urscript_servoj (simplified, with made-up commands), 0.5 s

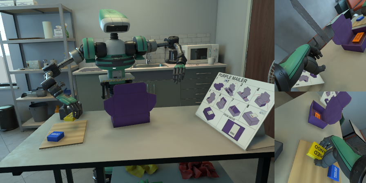R joints 26 64 -27 89 99 -66 -64, 468 -336 77, 2 1 -100, 40 92 2, 51, tips 15 14 124, 21 80 125, 4 81 125, -12 80 122, -27 77 109. L joints 48 101 -63 119 146 -16 -63, 459 322 210, 34 -25 -91, -75 51 -42, 32, tips 15 -24 124, 21 -70 125, 4 -70 125, -12 -71 121, -28 -73 109. Torso joints 284. Base. Camera 1509 -209 456, -94 24 -25, 26 97 -5
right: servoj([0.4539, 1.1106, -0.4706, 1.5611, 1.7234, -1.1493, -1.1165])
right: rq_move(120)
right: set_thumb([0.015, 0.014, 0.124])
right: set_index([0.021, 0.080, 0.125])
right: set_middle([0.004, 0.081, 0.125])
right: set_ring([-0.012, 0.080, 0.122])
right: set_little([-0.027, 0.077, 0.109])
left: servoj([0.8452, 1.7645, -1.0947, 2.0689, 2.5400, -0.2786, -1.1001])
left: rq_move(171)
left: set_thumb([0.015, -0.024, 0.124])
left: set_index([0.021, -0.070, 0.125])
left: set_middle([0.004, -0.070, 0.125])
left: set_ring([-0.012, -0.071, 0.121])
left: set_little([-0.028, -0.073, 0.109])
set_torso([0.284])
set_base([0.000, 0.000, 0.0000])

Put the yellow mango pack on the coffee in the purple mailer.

right: servoj([0.4044, 1.1004, -0.5394, 1.8871, 1.3007, -0.8602, -0.3682])
right: rq_move(159)
right: set_thumb([0.015, 0.022, 0.123])
right: set_index([0.021, 0.075, 0.125])
right: set_middle([0.004, 0.080, 0.125])
right: set_ring([-0.012, 0.078, 0.122])
right: set_little([-0.027, 0.078, 0.109])
left: set_thumb([0.015, -0.023, 0.124])
set_base([0.000, 0.000, -0.0002])
